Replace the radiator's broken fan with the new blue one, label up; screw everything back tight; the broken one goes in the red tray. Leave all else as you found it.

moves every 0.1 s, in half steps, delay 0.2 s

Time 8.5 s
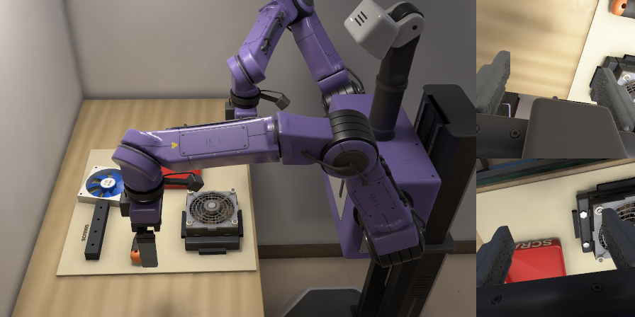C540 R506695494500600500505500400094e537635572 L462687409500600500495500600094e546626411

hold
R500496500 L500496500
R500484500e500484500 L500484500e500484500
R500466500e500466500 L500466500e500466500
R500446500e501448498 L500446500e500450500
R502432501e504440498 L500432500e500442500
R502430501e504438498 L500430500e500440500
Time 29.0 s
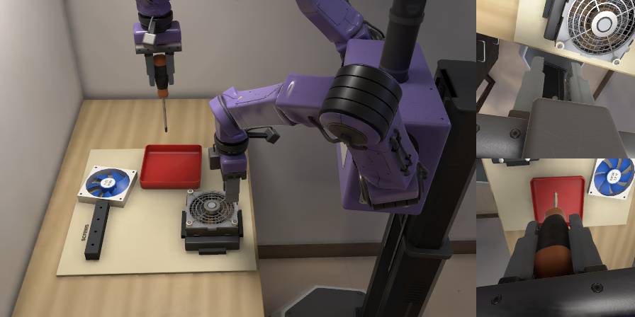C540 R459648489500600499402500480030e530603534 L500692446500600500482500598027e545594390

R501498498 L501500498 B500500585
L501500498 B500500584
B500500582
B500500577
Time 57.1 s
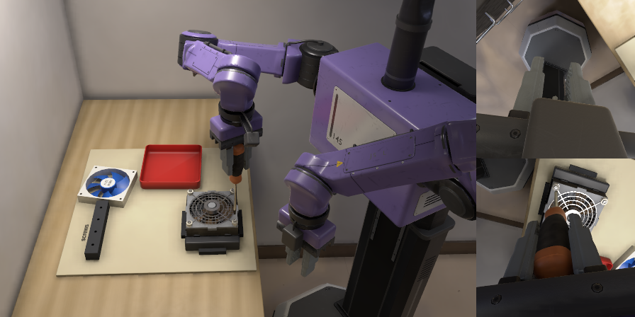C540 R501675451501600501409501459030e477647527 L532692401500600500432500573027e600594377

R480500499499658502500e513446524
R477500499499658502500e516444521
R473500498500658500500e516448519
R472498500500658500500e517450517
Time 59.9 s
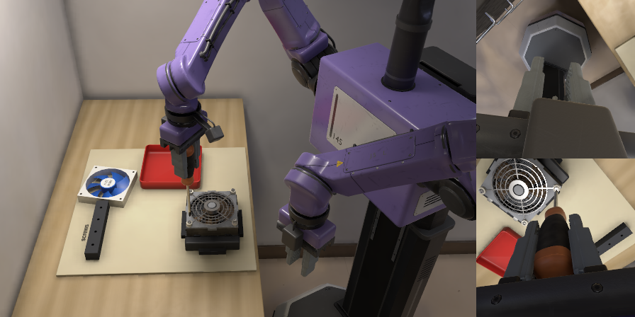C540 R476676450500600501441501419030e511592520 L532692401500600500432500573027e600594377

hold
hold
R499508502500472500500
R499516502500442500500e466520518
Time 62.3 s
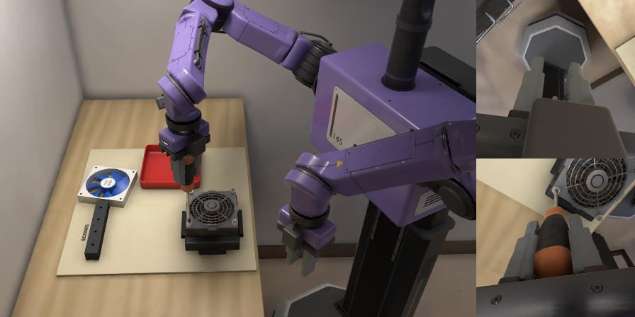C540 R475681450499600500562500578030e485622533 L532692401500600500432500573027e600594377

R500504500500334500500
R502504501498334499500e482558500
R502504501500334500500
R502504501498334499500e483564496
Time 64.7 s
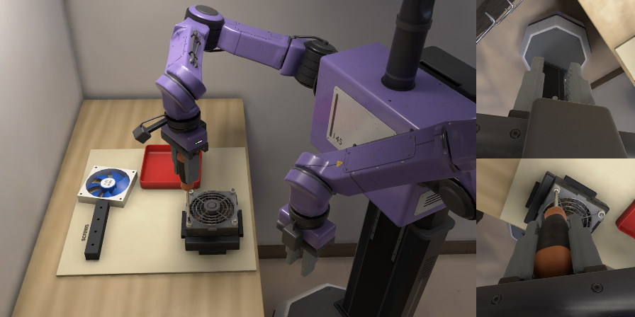C540 R475679450500600499442501581030e480635533 L532692401500600500432500573027e600594377

R500500500500662500500e520452498
R500498500500662500500
R500498500500662500500e524448497
R500498500500662500500
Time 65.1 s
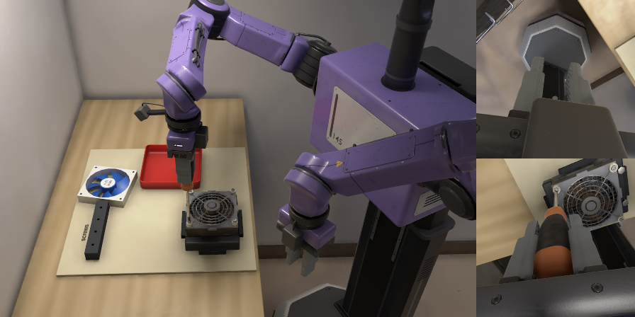C540 R475680450500600499523501597030e483627534 L532692401500600500432500573027e600594377

R502498501500662500500e528446492
R502498501500662500500
R502498501500662500500
R500498500500662500500e537444484
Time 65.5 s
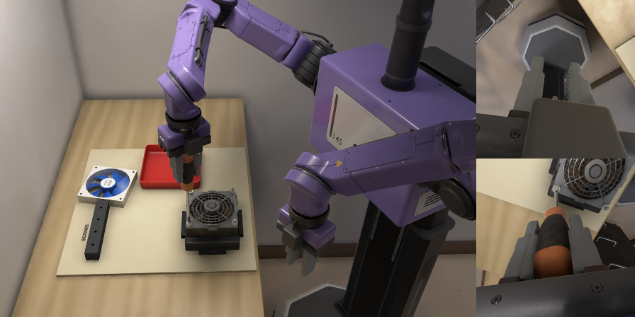C540 R475679450499600500589501546030e487618533 L532692401500600500432500573027e600594377

R500500500500664500500
R499500502500656500500
R499506502500616500500
R499512502500560500500e511486491
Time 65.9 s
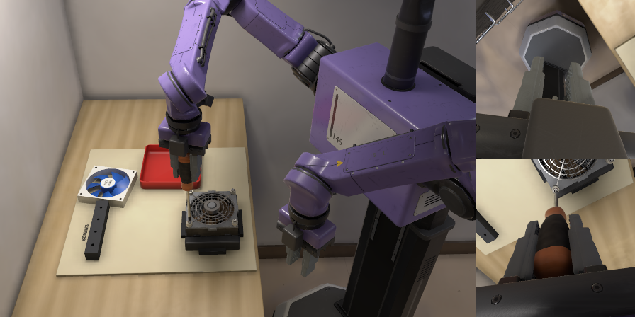C540 R475680450499600500593501463030e492610531 L532692401500600500432500573027e600594377

R500512500500480500500e486516504
R500508500500414500500e469538515
R500506500498368499500e459552520
R500504500500346497500
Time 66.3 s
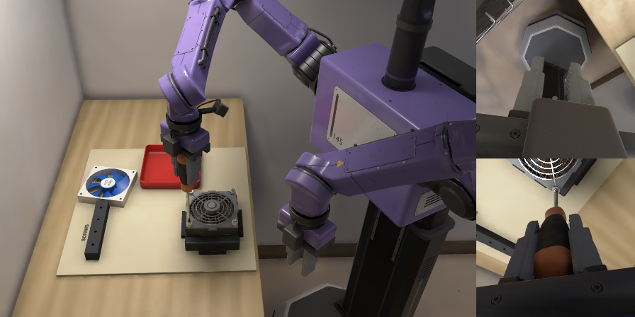C540 R475681450499600501578501437030e495605528 L533692401500600500432500573027e600594377

R500504500500338497500e459562520
R500504500498336499500
R500504500498336499500
R500504500498336499500e467564514
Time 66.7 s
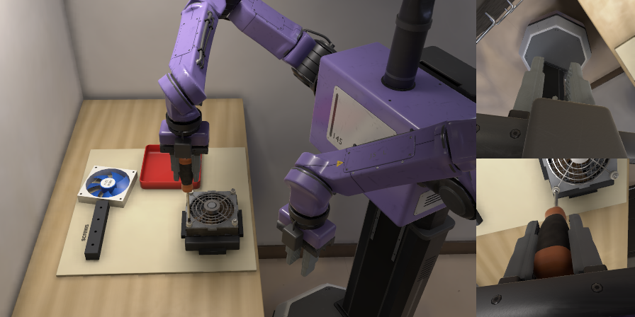C540 R475681450499600500600501510030e490612531 L532692401500600500432500573027e600594377

R500504500498334499500
R500504500500334500500
R500504500498334499500e474560506
R500504500498336499500
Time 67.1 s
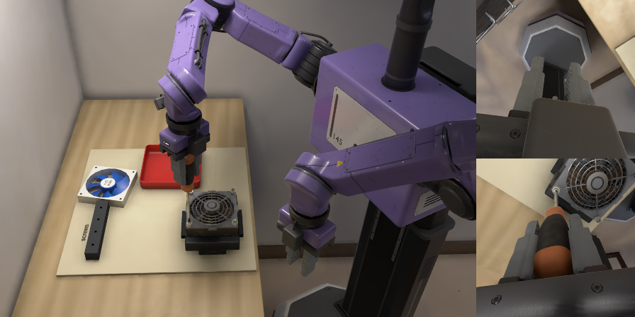C540 R475681450499600500558500581030e485621533 L532692401500600500432500573027e601594377

R499504502498336499500e477562502
R499504502498336499500
R499504502498334499500e481562497
R500504500498334499500
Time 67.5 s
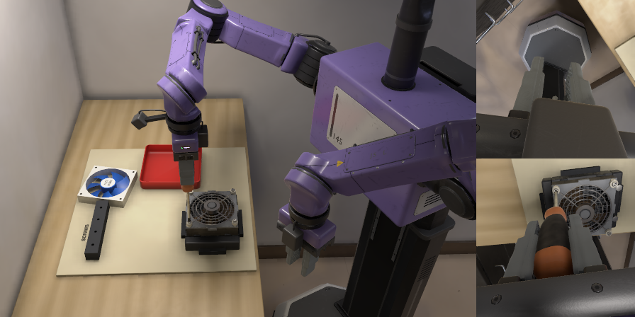C540 R475680450500600500477500597030e482629533 L532692401500600500432500573027e600594377

R500504500500334500500
R500504500498334499500e487560494
R499504502498336499500
R499504502498336499500
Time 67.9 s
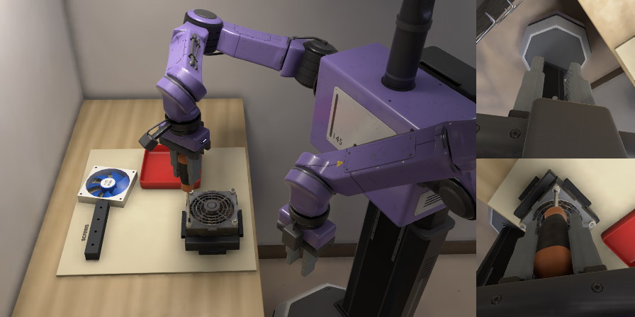C540 R475680450500600500411500546030e479637533 L532692401500600500432500573027e600594377

R499504502498336499500e492558488
R500504500498342499500
R500504500498382499500
R500504500498428499500
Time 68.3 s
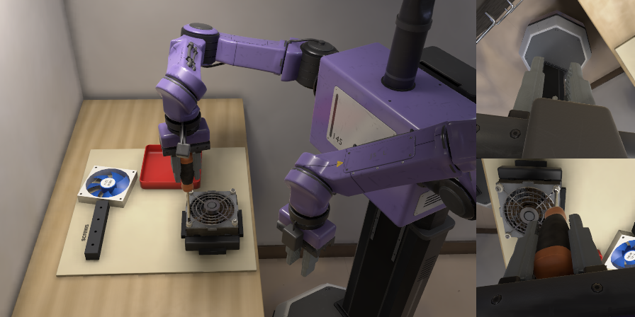C540 R475680450500600501407500463030e478645531 L532692401500600500432500573027e600594377

hold
hold
hold
hold
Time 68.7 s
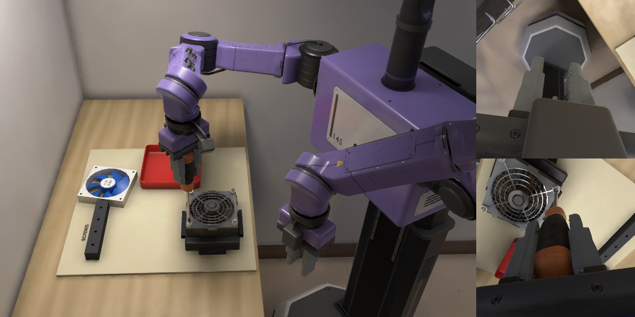C540 R475680450500600501429500430030e477649530 L532692401500600500432500573027e601594377

R500498500
R500492500500506500500
R500490500500546500500e502482501
R500490500500594500500e504466508
R500494500500634500500e505456512
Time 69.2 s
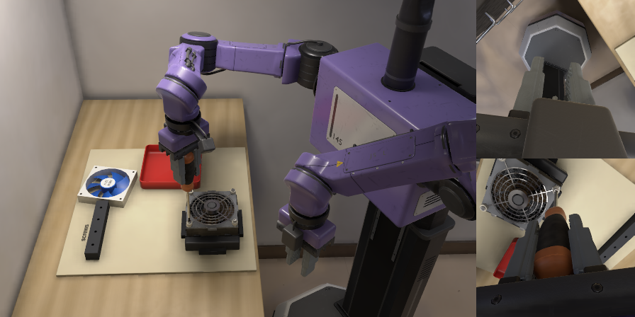C540 R475680450500600501429500430030e477649530 L532692401500600500432500573027e601594377

R500498500500652500500
R500498500500660500500
R500498500500662500500e511448512
R500498500500662500500
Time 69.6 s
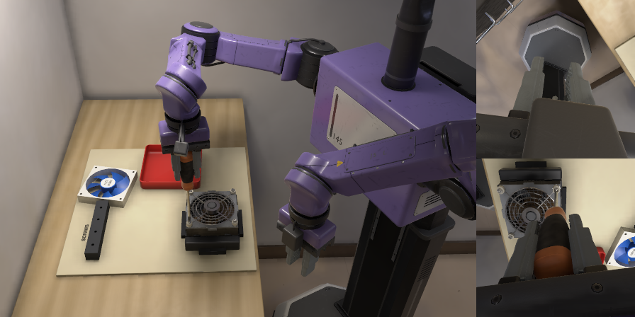C540 R475679450500600501401501488030e478644531 L532692401500600500432500573027e600594377

R500498500500662500500
R500500500500662500500e515450507
R500498500500662500500
R500500500500662500500e517450504
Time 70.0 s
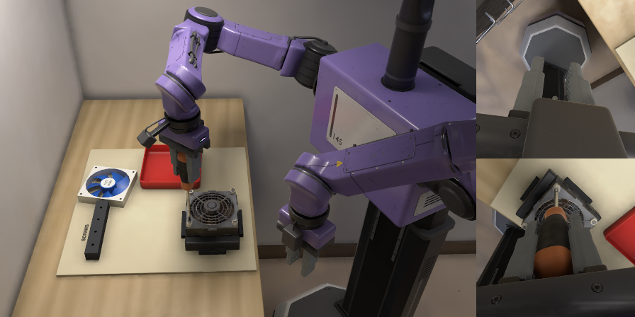C540 R475679450501600500426501567030e480636533 L532692401500600500432500573027e600594377

R500498500500662500500
R500500500500662500500e521448500
R500498500502662501500
R499498502502662501500e525448495
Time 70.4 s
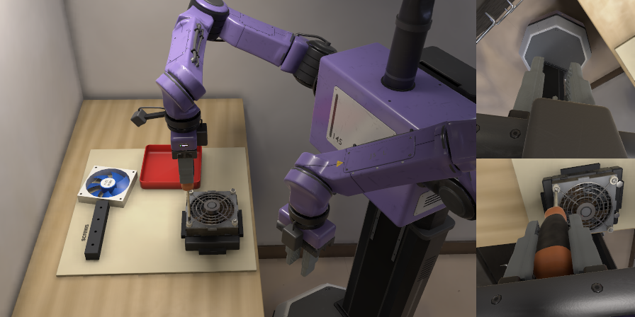C540 R475679450500600499502501600030e482628534 L532692401500600500432500573027e600594377

R500498500500662500500
R500498500500662500500e528448492
R500500500500662500500
R502500501500662500500e534444484
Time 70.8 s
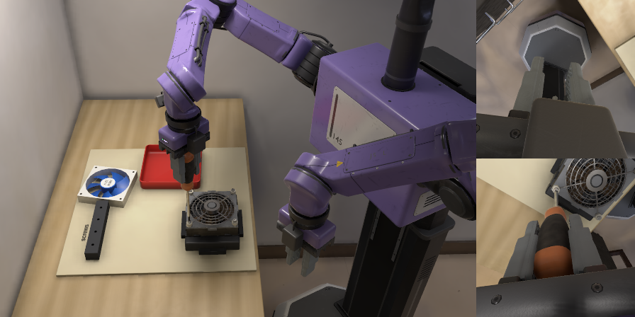C540 R475679450499600500577501564030e486619533 L532692401500600500432500573027e600594377

R499500502500664500500
R500498500500664500500e542444481
R500498500500656500500
R500504500500614500500
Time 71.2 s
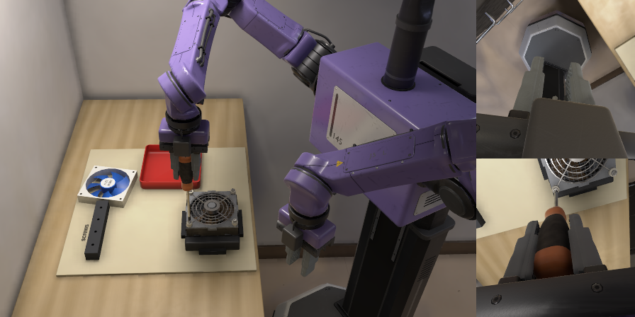C540 R475680450499600500599501484030e491611531 L532692401500600500432500573027e600594377

R499512502500560500500
R499512502500480500500
R499510502500414500500e469536515
R500506500500368500500e458554522
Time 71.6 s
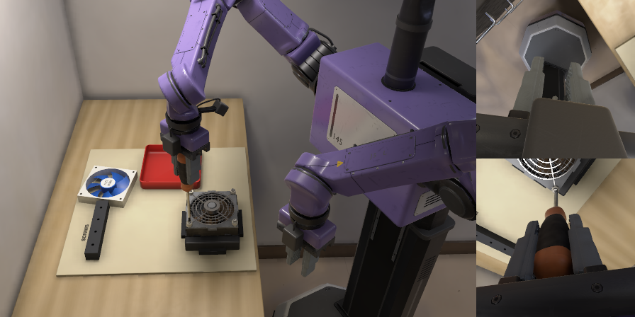C540 R475680450499600501574501432030e497604528 L533692401500600500432500573027e600594377

R500506500500346500500
R500506500500338497500e456564521
R499506502500336497500
R499506502500336497500e460564516
